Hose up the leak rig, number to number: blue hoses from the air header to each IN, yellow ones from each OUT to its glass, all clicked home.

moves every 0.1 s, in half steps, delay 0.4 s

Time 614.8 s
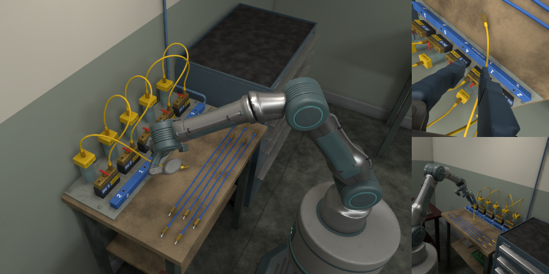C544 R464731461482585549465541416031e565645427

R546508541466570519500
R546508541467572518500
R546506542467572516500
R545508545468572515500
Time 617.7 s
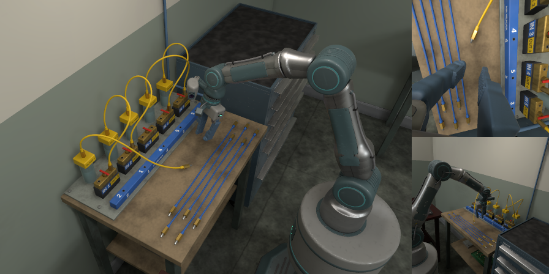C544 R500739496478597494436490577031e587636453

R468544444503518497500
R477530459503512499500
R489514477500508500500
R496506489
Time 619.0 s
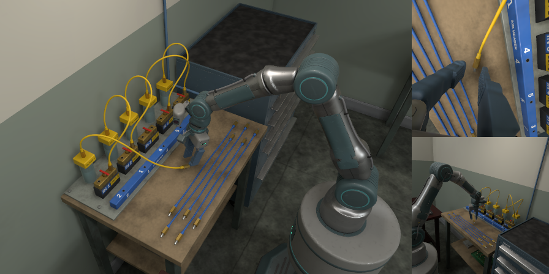C544 R489754478481598500453490587031e577639448

R475538486
R489532494502500501500
R498518499
hold
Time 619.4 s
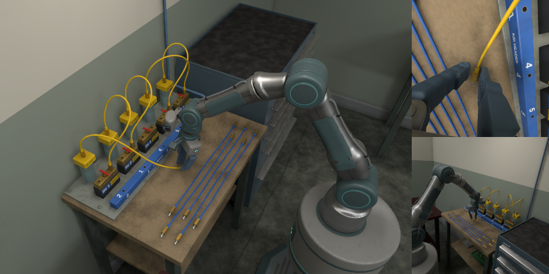C544 R482759474482598501452491587022e571643447

hold
R502500501499500502479
hold
hold
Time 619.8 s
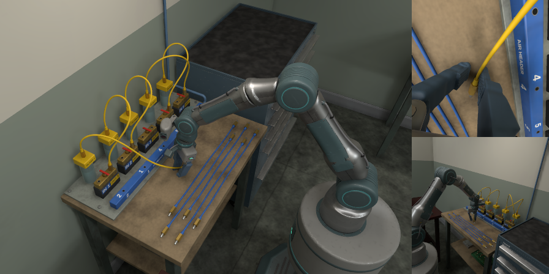C544 R479765472482598502452490587022e565647447

hold
hold
hold
hold
hold
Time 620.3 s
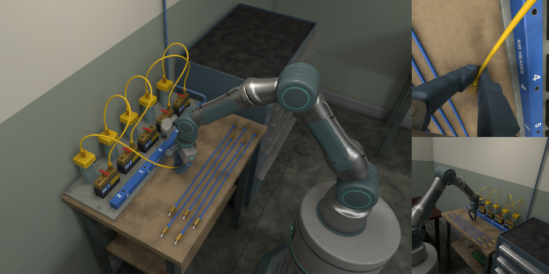C544 R479765472481598501452490587009e566647448

R502492501
R502480501
R499464497500500500500
R498454495
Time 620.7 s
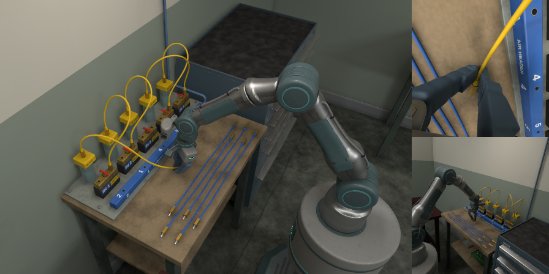C544 R479765472481598501452490587008e566647448

R497460497
R498478499
R500492500
hold
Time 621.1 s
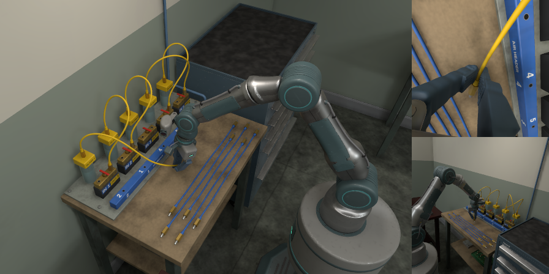C544 R479760472481598501452490587007e567646447

hold
R497466520489502507500
R490434541477504517500
R488418551462506529500
R487424547457506539500
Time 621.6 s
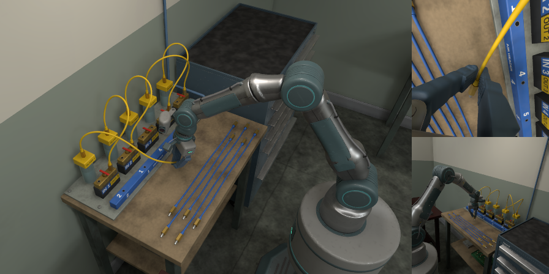C544 R478757472481598501452490587007e568644446

R485430546456506548500
R484434546460506551500
R482440548466510557500
R482444550472514558500
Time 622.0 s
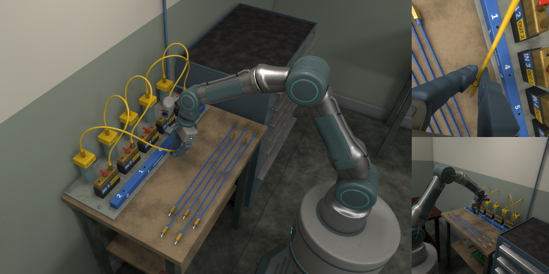C544 R477747478471595488455498589007e573642452

R482452557478520559500
R480460565484524558500
R473472574493530556500
R464484576499534554500
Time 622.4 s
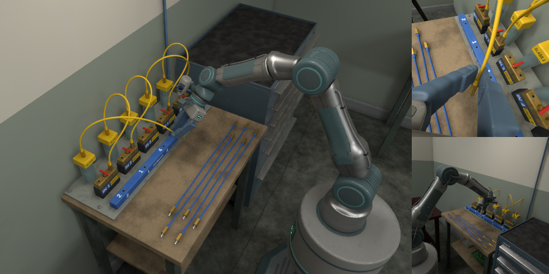C544 R473733488439572465458508590007e580642461

R439494562505532544500
R416502539508526533500
R412504513507514519500
R432504497503506508500
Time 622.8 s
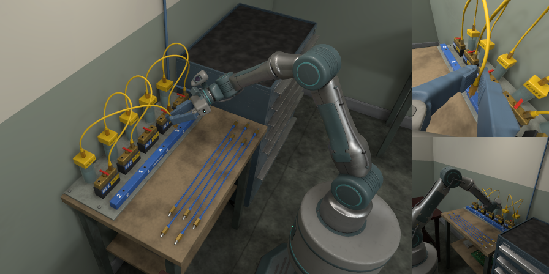C544 R468725502411537471471504596007e582644469

R461498492
R481498490
hold
hold
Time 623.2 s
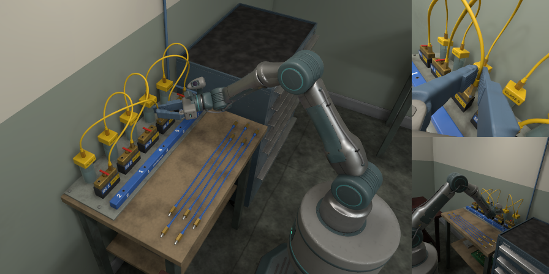C544 R453726512402515489488495599007e572653473

hold
R500496498
hold
hold
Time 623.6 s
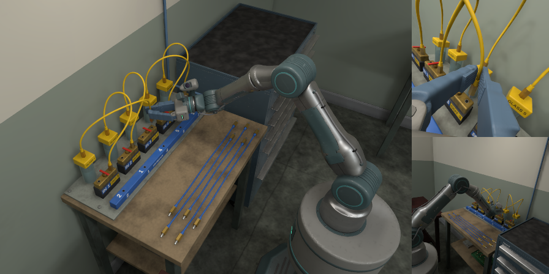C544 R448726511401514490489495599007e569655473

hold
R501510494500500502500
R501522492
R501526492
R500520496
R500518496
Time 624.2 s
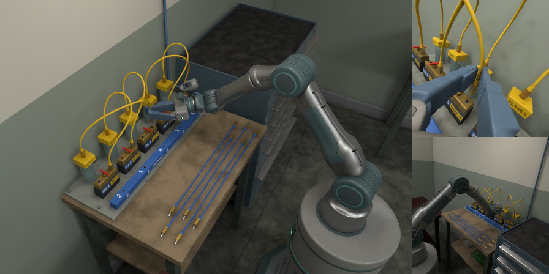C544 R448726511401514490489495599007e569655473

R500516498
R502512498
hold
hold
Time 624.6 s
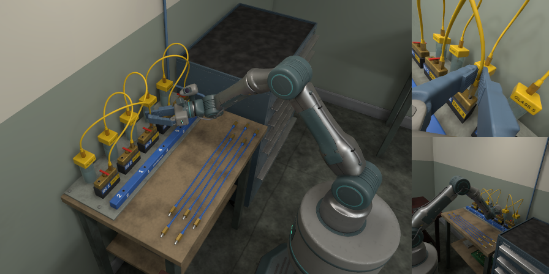C544 R448731510401513490489495599007e567657474

R500518498500500496500
R500526498501500494500
R498534498501502494500
R500538498499502492500
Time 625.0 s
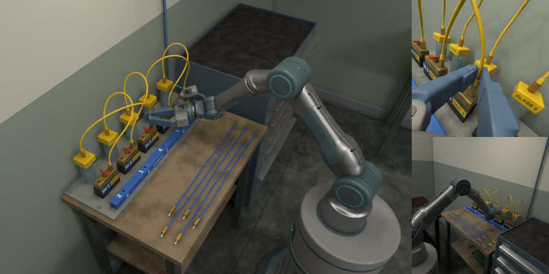C544 R448732510401512490489495599007e566658475

R500546498
R500554498
R500554496501500492500
hold
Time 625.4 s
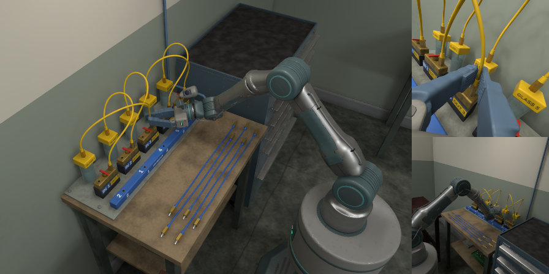C544 R447733510401513490489494599007e565659475

hold
R498542496
R500528496498500496500
R500512496498500500500
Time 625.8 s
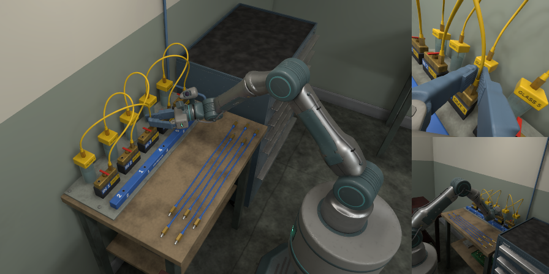C544 R447735510401514490489494599008e564660475

R502500496498500502500
R502492496500500502500
R503490494
hold
hold
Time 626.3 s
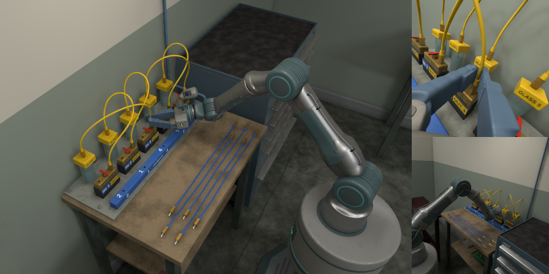C544 R448735510401514490490495599008e565660475

R502490496500498502522
hold
hold
hold
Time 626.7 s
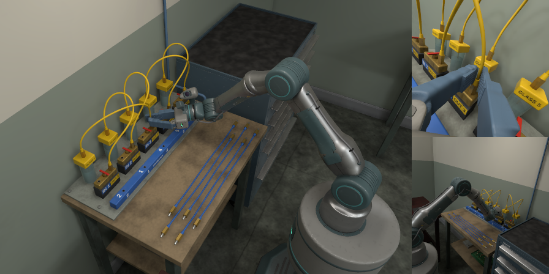C544 R448735510401513490490495599008e565659475

hold
hold
R520494500
R554488503
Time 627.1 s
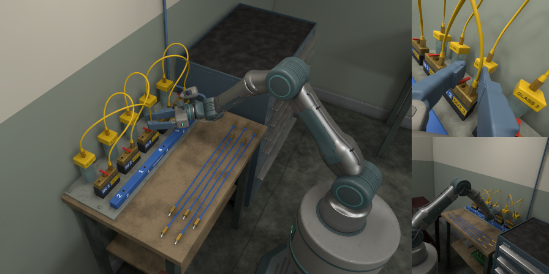C544 R448734510401512490489494599030e566659475

R593480511502498496500
R619476517507494489500
R630490529516488475500
R631512538528480463500
R626530543538472452500
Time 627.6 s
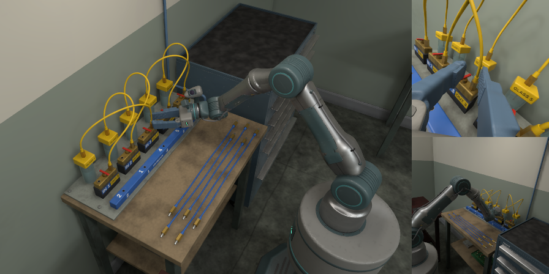C544 R455733511401513490489495599030e568657475

R619538544543468447500
R615540544547470445500
R612540546551470442500
R610536546554470442500
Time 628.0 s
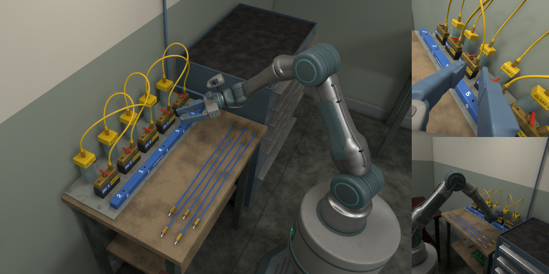C544 R481733517407533483477484596030e584646475

R612534550554470441500
R617536551552472442500
R622536556550472442500
R613530552543478450500
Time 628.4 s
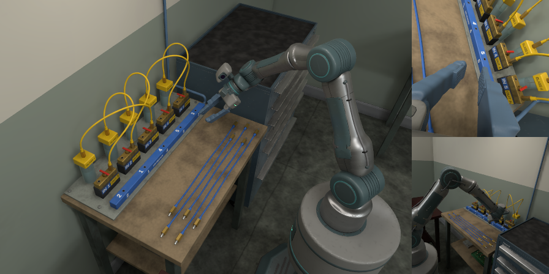C544 R504741526432571482447469579030e593641474

R592522541530484462500
R560514526519492477500
R532506513509496487500
R513500505
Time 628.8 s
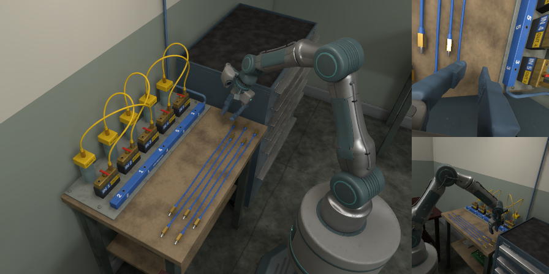C544 R528749537467594501421471554030e596638470

R506498501
R503498499503500499500
R501498498
hold
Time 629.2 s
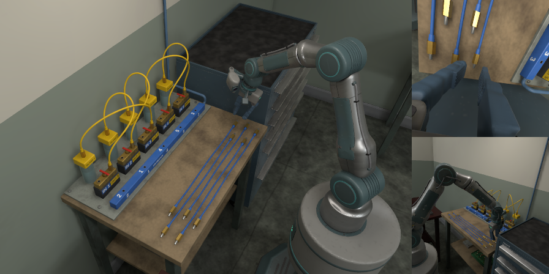C544 R539752541480597510414477546030e598637469

hold
R491514486500500500490
R481534471
R478548469500502500500
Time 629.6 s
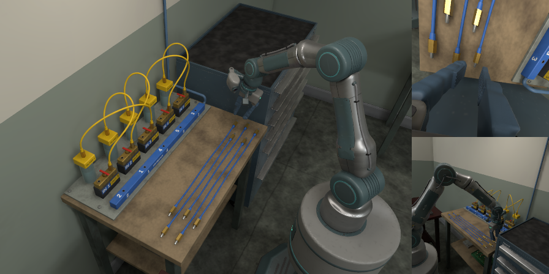C544 R539752542481597511414477546030e598637469

R484550476
R492544486
R498532493
R501516496
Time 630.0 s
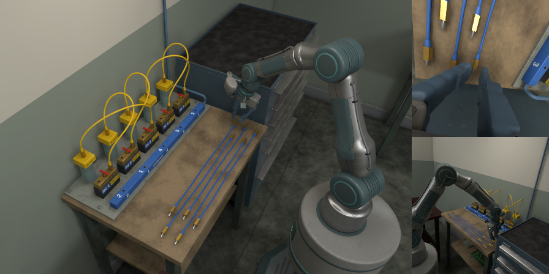C544 R537757538481597511414478546020e596638469

hold
R501502498
hold
R501502498500500500490
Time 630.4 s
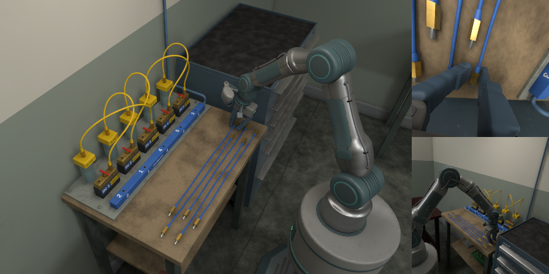C544 R535765536481597511415478547020e592641471

R501502498500500500490
R501502498500500500491
R501502498500500500493
R501502498501500498493
R501502498501500498494
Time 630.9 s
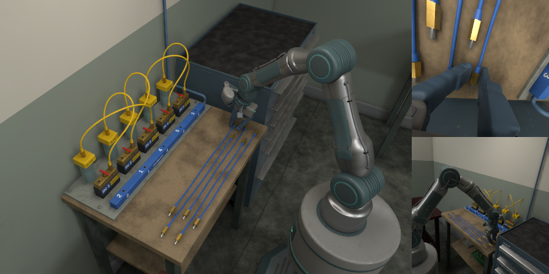C544 R535765536481597511415478547015e592641472

hold
hold
hold
hold
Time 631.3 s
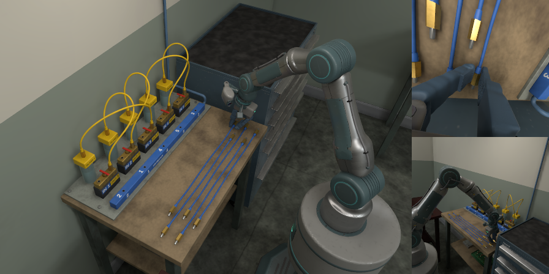C544 R535765536481598511415478547013e592641472

R501500498
R501488498
R501474498
R498458493
R497454490
R498468493
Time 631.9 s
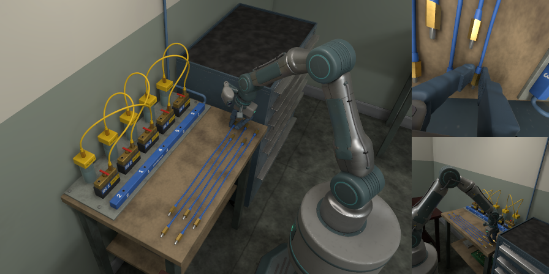C544 R535765536481598511415478547013e592641472

hold
R501496498
hold
hold
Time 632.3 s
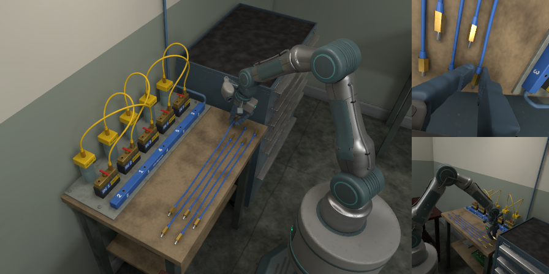C544 R535758535481598511415478547013e594638468

hold
R472466483506514513500
R446434469510528525500
R432416460510544537500
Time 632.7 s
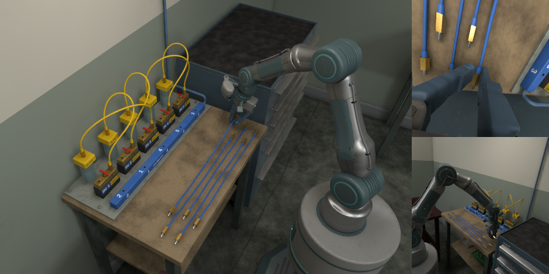C544 R535757535481598511414478547013e594638468

R433420464508554548500
R434422467506558556500
R434418467509550559500
R426408463523528559500
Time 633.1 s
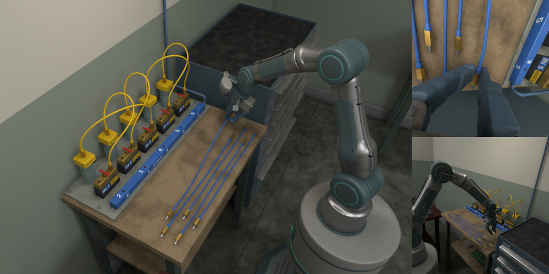C544 R527749531472594519424467557013e596635462

R419400459536510556500
R421406458528514559500
R422418460505524568500
R428438472486530571500
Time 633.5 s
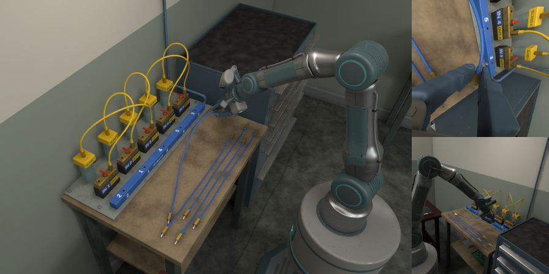C544 R513733525449577539468441574013e603629449

R429456479476530571500
R424476486472528571500
R419494494471528571500
R415514506470526570500
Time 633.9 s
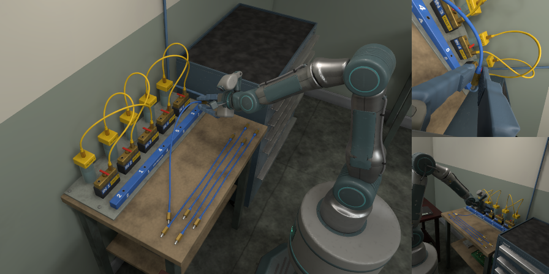C544 R497716517430543557509426567013e606628442

R414532516471526569500
R418554530475522565500
R425570540481520556500
R446568542488512535500
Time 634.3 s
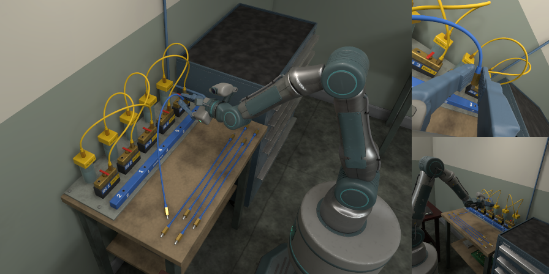C544 R480712516428520566554457572013e592632444

R467554535
R486528522
R495514512
hold
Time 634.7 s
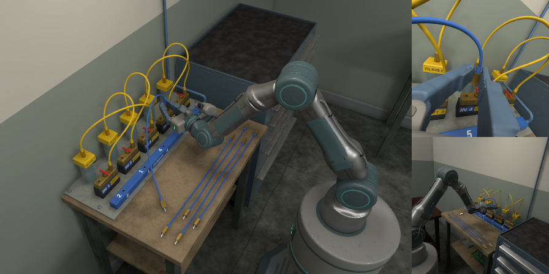C544 R463725522434502575575497566013e566648451

R502500501500500500500
hold
hold
hold
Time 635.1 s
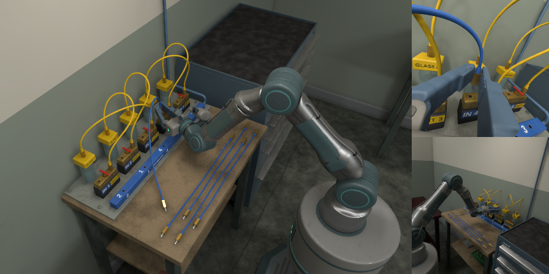C544 R460731527435501576576500565013e558656455

R501512498
R500526497500500503500
R500530497
R501520498
R503516500
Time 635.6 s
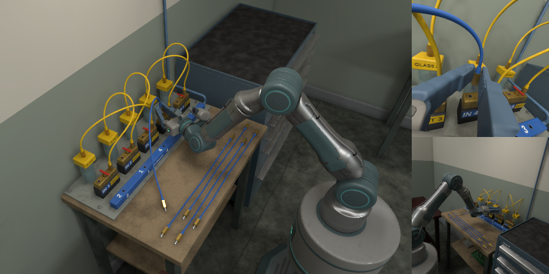C544 R460731527435501576576500565013e558656455

R503514500498500499500
R502514501
hold
hold
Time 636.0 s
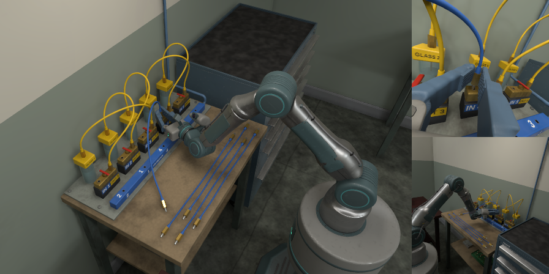C544 R460737526435500576576500565013e554660456

R502524501
R502532501495500496500
R502542501495500493500
R500550500494500492500
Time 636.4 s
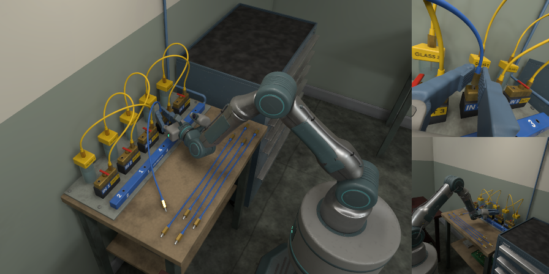C544 R460737526435499576576501565013e554660457

R500558500
R500562500
hold
R500550500
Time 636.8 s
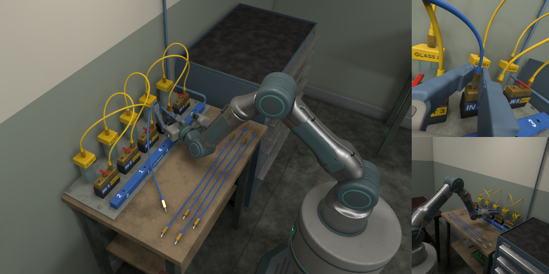C544 R460737527435499576576502565013e553661457

hold
R500540500
R500528500497500492500
R501512498500500494500
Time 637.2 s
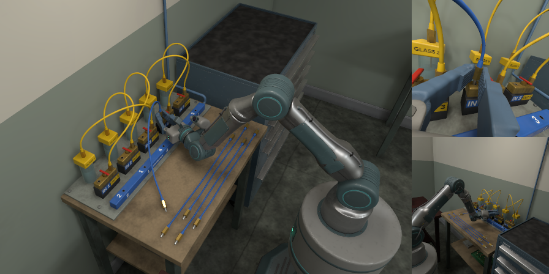C544 R460740527435499576576502565013e552663458

R503502500501498496500
R503494500501498498500
R503492500
R504492498
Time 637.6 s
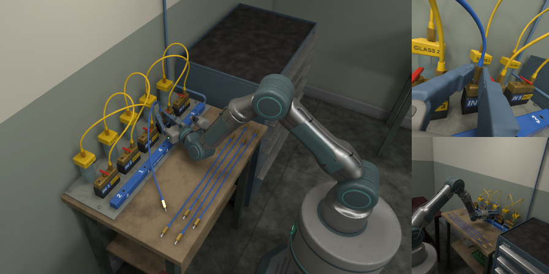C544 R460740527435500576576502565013e552663457

hold
hold
hold
hold
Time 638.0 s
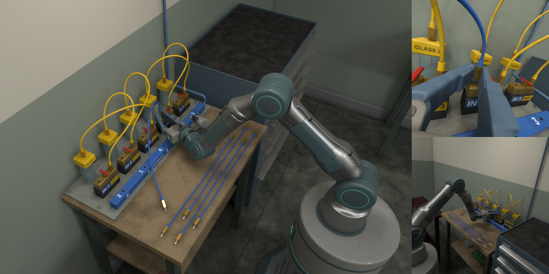C544 R459740527434500575575500566013e553662457

R503498500500500500510
hold
hold
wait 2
R503496500
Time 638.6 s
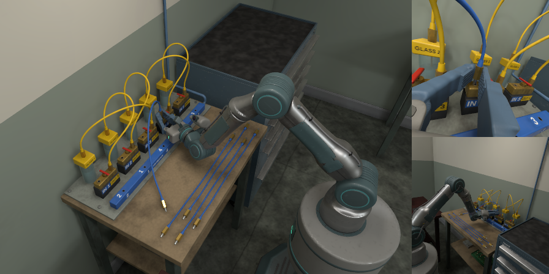C544 R460740526434500575575500566013e553662457

R500484503
R498462506
R498456506
R500472503
